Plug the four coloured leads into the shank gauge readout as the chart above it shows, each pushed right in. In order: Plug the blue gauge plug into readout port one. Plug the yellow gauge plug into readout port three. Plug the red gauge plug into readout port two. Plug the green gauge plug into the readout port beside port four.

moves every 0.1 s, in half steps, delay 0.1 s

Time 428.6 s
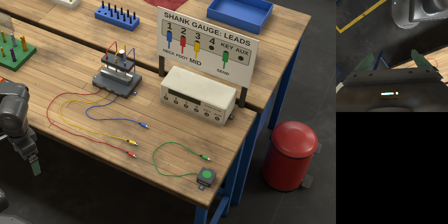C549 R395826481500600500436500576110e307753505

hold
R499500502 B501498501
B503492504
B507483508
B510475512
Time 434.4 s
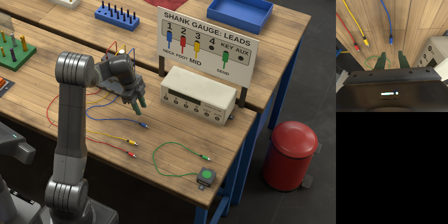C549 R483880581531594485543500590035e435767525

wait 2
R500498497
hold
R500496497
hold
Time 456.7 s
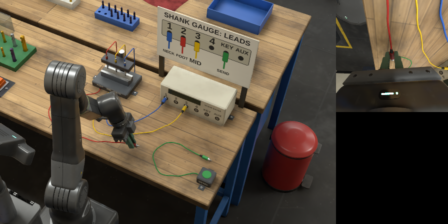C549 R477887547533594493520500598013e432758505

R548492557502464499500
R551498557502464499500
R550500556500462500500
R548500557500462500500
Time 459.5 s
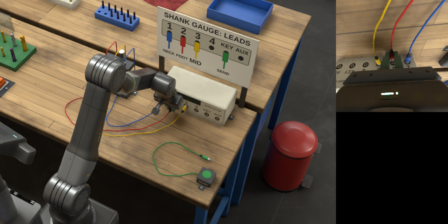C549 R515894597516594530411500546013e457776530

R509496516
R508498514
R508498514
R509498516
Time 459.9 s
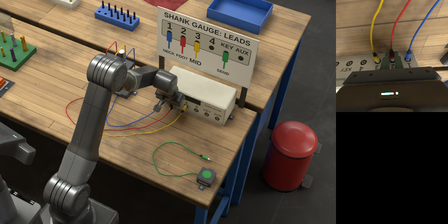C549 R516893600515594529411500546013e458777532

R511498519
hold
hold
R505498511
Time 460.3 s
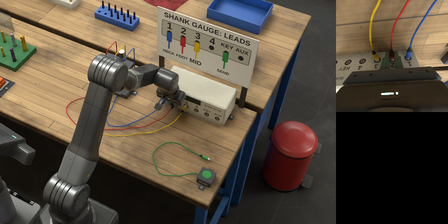C549 R517893601515595529411500546013e459778533

R504498509
R502498503
R500498500503500498523
R499498498
hold
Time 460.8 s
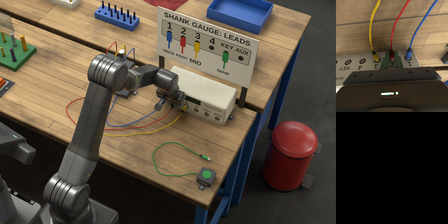C549 R517894601516594530411500546013e459778533

hold
hold
R499498498
R498492497500506500500
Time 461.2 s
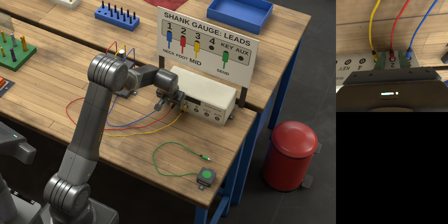C549 R517894601516594530411500546036e459778533

R497478492500520500500
R498462484502532499500
R502452472500538500500
R509452457500538500500
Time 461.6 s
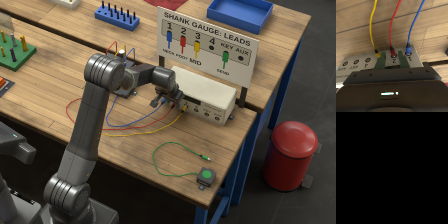C549 R517887598522594526423500564036e455774529

R523470442500538500500
R532488431500538500500
R536496430500536500500
R538498429500536500500
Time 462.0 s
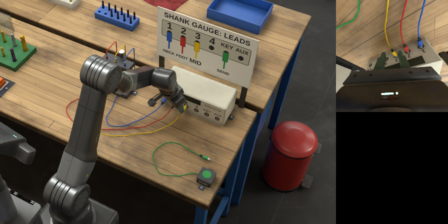C549 R523883584528594519444500583036e455770522

R538500429499536498500
R535500428499538498500
R535500428500538500500
R535500428500538500500
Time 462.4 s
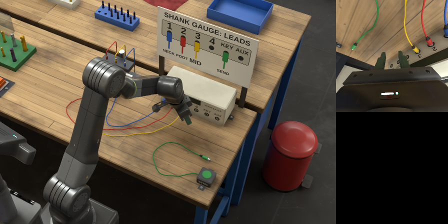C549 R531883569532594511469500595036e458768517

R536500430500536500500
R536502430499536498500
R535508428499538498500
R533516432500538500500
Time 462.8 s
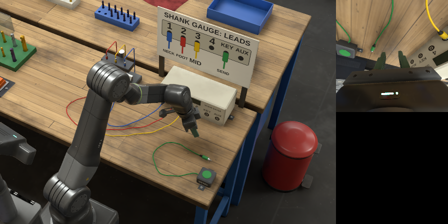C549 R539884554534594501496500600036e462768514

R527522439500536500500
R522524448499536498500
R517524458499538498500
R514520468500538500500
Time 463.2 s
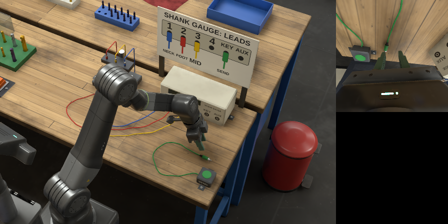C549 R545889542533594492524500597036e468771514

R509516474500536500500
R506510481500530500500
R502504489500518500500
hold
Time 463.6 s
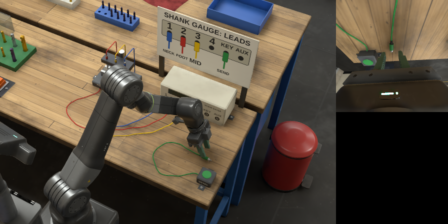C549 R547892538530594485545500590036e471773515

hold
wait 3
R497498502
hold
hold
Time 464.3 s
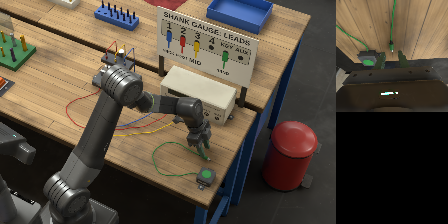C549 R546892539531594485545500589036e471773515

hold
R498520497500506500500
R498542497500512500500
R500546497
R500536497
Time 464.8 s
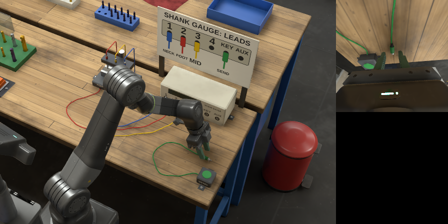C549 R546898539529594483549500587036e474777518

R498518497
R497504500
hold
R497498500500500500465
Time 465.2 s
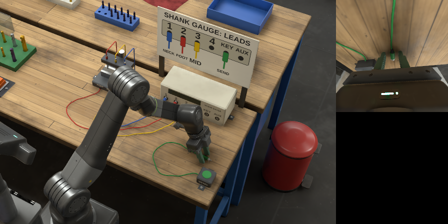C549 R547902538530594483549500587036e475778519

hold
hold
hold
hold
hold
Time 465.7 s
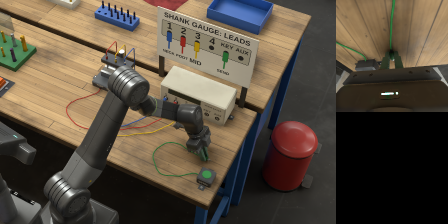C549 R546902538529594483549500587013e475778519

hold
hold
R500486500500484500500
R501474502500468500500
R500464503502462499500
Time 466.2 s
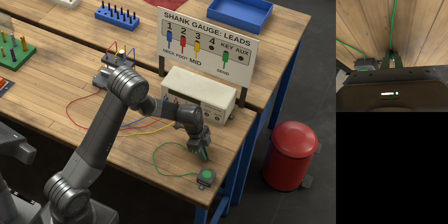C549 R547899539531594487539500592013e474776517

R498458504500462500500
R498452511500462500500
R497450520500462500500
R493462535500462500500
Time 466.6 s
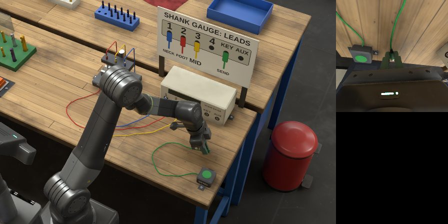C549 R547890541534594496511500599013e469771512

R490474549500462500500
R491488556500462500500
R490494559500462500500
R490498559502460499500
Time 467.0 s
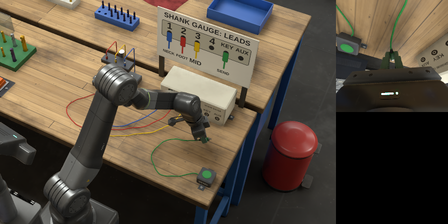C549 R545886553533594506482500598013e466770514

R490498559502460499500
R491502556500462500500
R492504557500462500500
R494510553500462500500
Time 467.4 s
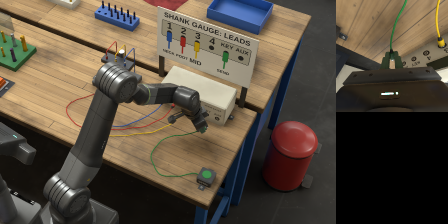C549 R543887566530594515454500589013e467772518

R498516546500462500500
R503520535502462499500
R504520527503462500500
R505516521501460502500
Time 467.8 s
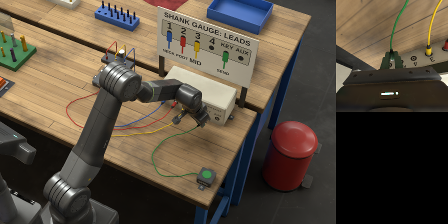C549 R544891574525594524431500572013e470776522

R507512520500460500500
R504506517500462500500
R503500515500464500500
R500498507500478500500
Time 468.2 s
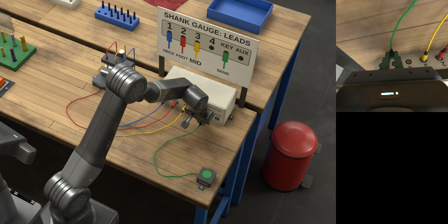C549 R545893578517594530413500550013e474779523

hold
hold
hold
hold
R503498508
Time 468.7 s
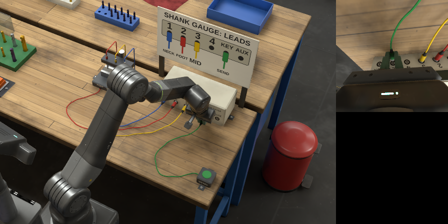C549 R545893578516594530412500547013e474780523

R508498514
R508498519
R507498517
R506498515
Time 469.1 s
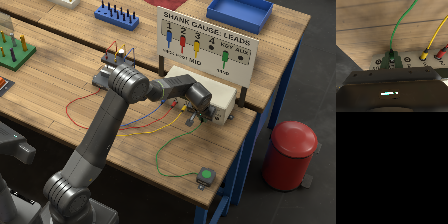C549 R547893582516594530412500547013e476782525

R509496516
R510498517
R511498519
R509498516
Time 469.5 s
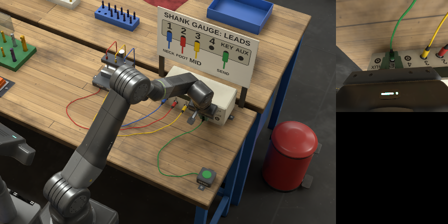C549 R548893584515595529412499547013e477783526

hold
hold
R503498505
R501498502504500495523
R500498500
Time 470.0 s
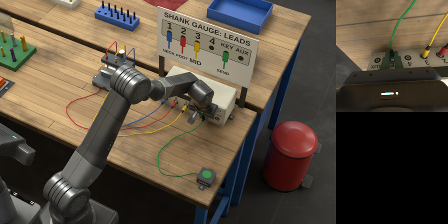C549 R548893584515594529412500547013e476783526

R500498500502500499500
hold
hold
R497498500
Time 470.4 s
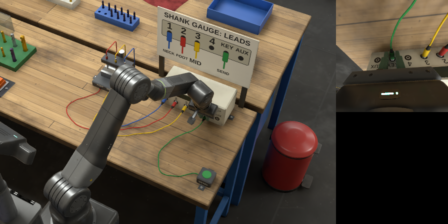C549 R549893584515594530412500547036e476783526

R496492498
R494474492
R491452484
R482432468
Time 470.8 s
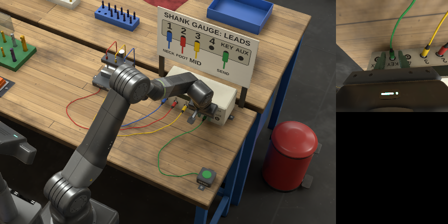C549 R548890583516594530412500547036e474780523

R475426454500500500540
R468428442500500500540
R463436435500500500540
R467448440500500500540
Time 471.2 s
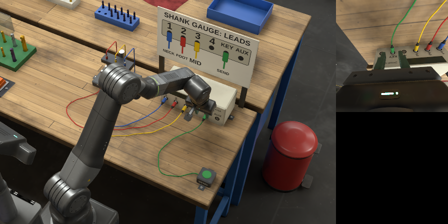C549 R543875573516594530412500547036e465769512

R472458451500500500540
R479468464498500501540
R483476473498500501536
R491486487
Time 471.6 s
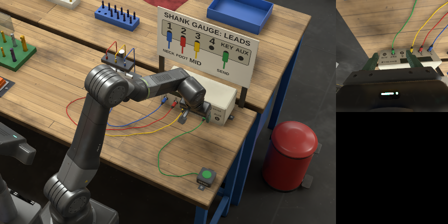C549 R537867563516594530412500547101e459763504

R497496495
hold
hold
hold
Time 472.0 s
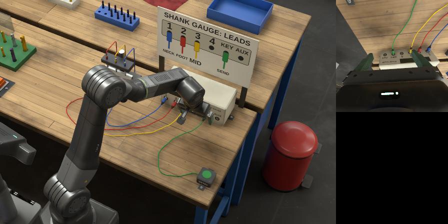C549 R537866562516594530412500547110e458763504

hold
hold
hold
hold
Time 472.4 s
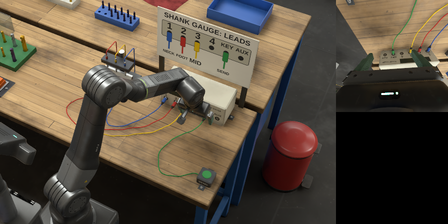C549 R537866562516594530412500547110e459763504

hold
hold
hold
hold
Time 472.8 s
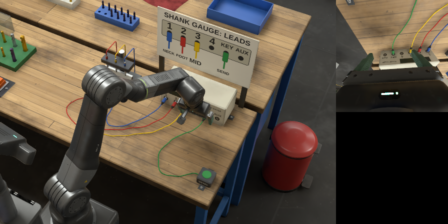C549 R537866562516594530412500547110e459763504

done
